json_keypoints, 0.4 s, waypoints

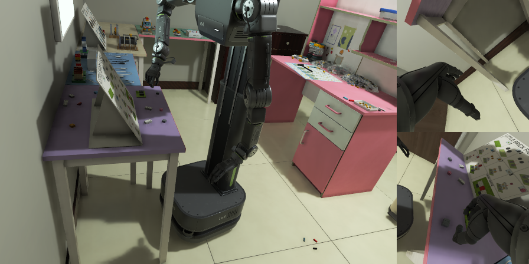R 237 -274 800, 1 0 -100, 73 68 0, 17, tips 14 19 91, 14 60 91, 5 37 63, -8 34 56, -18 33 50. L 115 246 540, 22 9 -97, -97 8 -21, 81, tips 13 10 103, 18 -89 104, 3 -90 105, -11 -90 102, -24 -88 86. Base. Camera 781 972 1361, -49 -70 -51, -85 50 13
{"right": {"points": [236.0, -273.9, 920.1, 223.3, -286.6, 800.0, 250.1, -261.7, 800.1], "thumb": [13.9, 19.0, 90.6], "index": [13.9, 59.7, 91.3], "middle": [5.0, 36.7, 62.6], "ring": [-8.1, 33.6, 55.7], "little": [-17.9, 32.5, 50.4]}, "left": {"points": [88.7, 235.1, 656.2, 66.1, 249.7, 528.9, 164.0, 241.9, 550.3], "thumb": [12.7, 10.4, 103.3], "index": [17.7, -89.1, 104.2], "middle": [3.3, -89.6, 105.2], "ring": [-10.5, -90.1, 102.1], "little": [-23.7, -87.9, 85.7]}, "base": [0.0, 0.0, 0.000]}

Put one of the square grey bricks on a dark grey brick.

{"right": {"points": [229.0, -273.2, 904.3, 218.5, -287.5, 784.2, 239.3, -257.5, 784.4], "thumb": [13.4, 19.0, 90.5], "index": [13.4, 59.7, 91.2], "middle": [5.0, 36.7, 62.7], "ring": [-8.1, 33.6, 55.8], "little": [-17.8, 32.6, 50.5]}, "left": {"points": [88.8, 235.5, 656.1, 66.1, 249.9, 528.8, 164.1, 242.1, 550.2]}}
